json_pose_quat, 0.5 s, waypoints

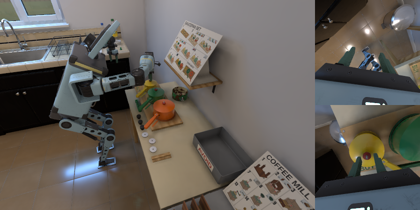R 572 16 890, 1 -1 -100, -3 -100 1, 36. L 300 425 935, -1 0 -100, 66 -75 -1, 70. Base. Camera 230 -1246 1602, 24 75 -62, 95 -31 -1
{"right": {"position": [0.572, 0.016, 0.890], "rotation": [0.003, 1.000, -0.014, 0.003], "gripper": 0.036}, "left": {"position": [0.300, 0.425, 0.935], "rotation": [0.004, -0.935, -0.354, 0.004], "gripper": 0.070}, "base": [0.000, 0.000, 0.000]}

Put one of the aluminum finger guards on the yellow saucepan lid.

{"right": {"position": [0.505, -0.145, 0.917], "rotation": [-0.036, 0.995, 0.058, 0.078], "gripper": 0.054}, "left": {"position": [0.300, 0.424, 0.935]}}
